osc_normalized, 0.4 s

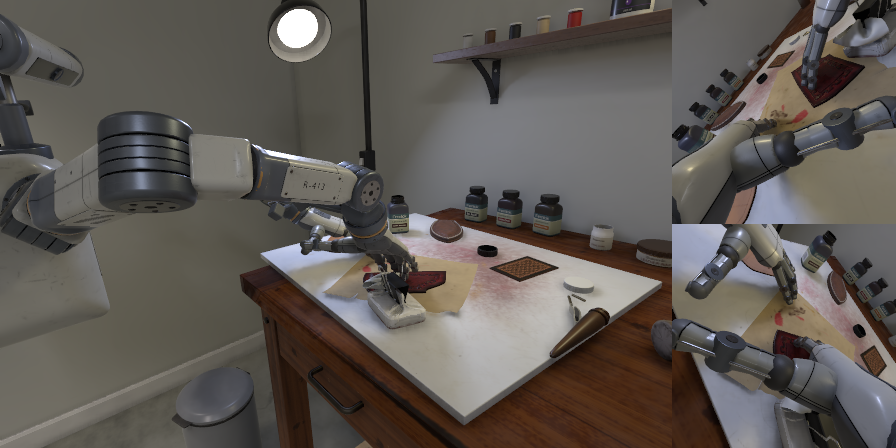R 468 -371 23, -13 -7 -99, 89 43 -15, 96, tips 123 3 33, 25 136 105, 4 152 103, -16 136 106, -38 124 84. L 534 -185 1, 12 -8 -99, -78 61 -14, 96, tips 122 -2 32, 24 -130 111, 4 -141 113, -15 -130 111, -39 -125 83. Camera 93 -807 334, 55 78 -30, 80 -59 -6

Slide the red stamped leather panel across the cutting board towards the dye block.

[0.001, 0.000, 0.015, 0.000, 0.000, 0.000, -1.00, 0.000, 0.000, 0.000, 0.000, 0.000, 0.000, -0.003, 0.001, 0.001, 0.000, 0.000, 0.000, 0.000, 0.000, 0.000, 0.000, 0.000, 0.000, 0.000, 0.000, 0.000, -1.00, 0.000, 0.000, 0.000, 0.000, 0.000, 0.000, 0.000, 0.000, 0.000, 0.000, 0.000, 0.000, 0.000, 0.000, 0.000]
